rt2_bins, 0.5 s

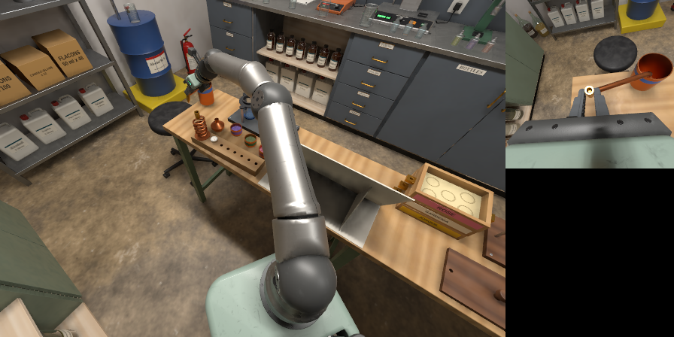R 857 80 184, 51 48 -71, 57 -81 -13, 15. Base. Head -21 53. Camera 2 123 704, 56 -22 -80, -36 -93 0

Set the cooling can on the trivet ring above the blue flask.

0 97 142 128 128 128 128 238 128 128 128 128 128
